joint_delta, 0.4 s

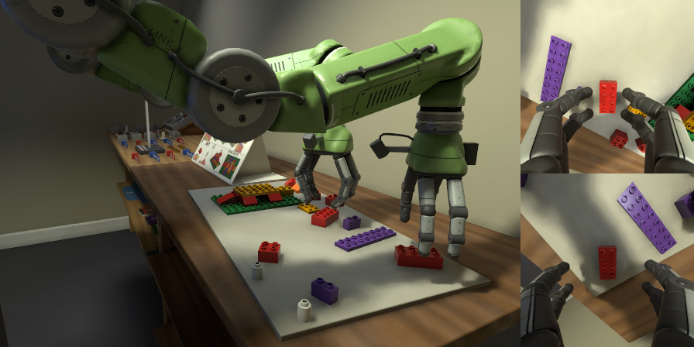R joints 4 22 24 60 129 135 68, 595 -237 816, 1 0 -100, 55 84 0, 109, tips 18 -62 147, 18 62 147, -18 62 147, -18 -62 147. L joints -26 18 38 46 134 128 102, 547 -31 815, 0 0 -100, -52 85 0, 42, tips 18 29 147, 18 -29 147, -18 -29 147, -18 29 147. Torso joints 675. Base. Camera 174 -596 1018, 37 90 -23, 93 -38 0

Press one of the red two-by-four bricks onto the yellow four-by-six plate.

R500500500500500500500517t500491500i500510500m500510500r500490500 L500501499500501499501500t500499500i500500500m500500500r500499500 B500500500
